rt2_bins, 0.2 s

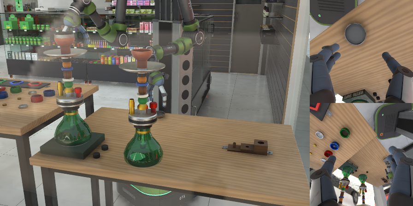R 466 -123 1062, 2 17 -98, -100 9 0, 126, tips 0 -72 145, 12 71 146, -12 71 147. L 260 300 795, -1 0 -100, 1 100 0, 102, tips 0 60 145, 12 -59 147, -12 -59 147. Base. Camera 1227 1457 1277, -61 -73 -31, -77 64 0

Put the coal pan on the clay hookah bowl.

0 128 128 128 128 128 128 0 128 128 128 128 128 128 128 128 128 116 120 115 129 127 126 48 128 128 128 128 128 128 128 128 128 128 128 128
